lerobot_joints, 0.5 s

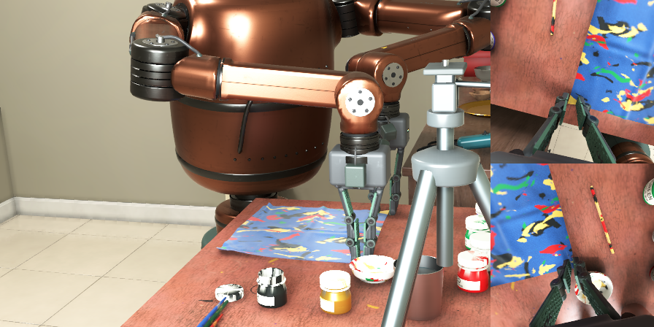R joints 84 42 -77 85 86 -82 -76, 696 -125 21, 0 0 -100, 69 72 -1, 8. L joints 84 46 -81 121 81 -81 49, 512 53 22, 0 0 -100, -69 -72 0, 21. Torso joints 287. Camera 1716 -796 511, -88 40 -26, 43 90 -7
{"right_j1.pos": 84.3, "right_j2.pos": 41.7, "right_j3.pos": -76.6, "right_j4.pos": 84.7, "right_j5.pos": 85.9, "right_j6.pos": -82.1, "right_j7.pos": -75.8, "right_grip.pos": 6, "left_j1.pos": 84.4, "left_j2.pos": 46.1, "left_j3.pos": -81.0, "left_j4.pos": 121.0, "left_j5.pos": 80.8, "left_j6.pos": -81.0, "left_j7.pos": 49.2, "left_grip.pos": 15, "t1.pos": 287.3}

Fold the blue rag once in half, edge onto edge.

{"right_j1.pos": 84.2, "right_j2.pos": 41.8, "right_j3.pos": -76.7, "right_j4.pos": 85.0, "right_j5.pos": 85.6, "right_j6.pos": -81.8, "right_j7.pos": -75.6, "right_grip.pos": 0, "left_j1.pos": 84.2, "left_j2.pos": 46.1, "left_j3.pos": -81.2, "left_j4.pos": 121.1, "left_j5.pos": 80.3, "left_j6.pos": -80.9, "left_j7.pos": 49.2, "left_grip.pos": 0, "t1.pos": 286.6}
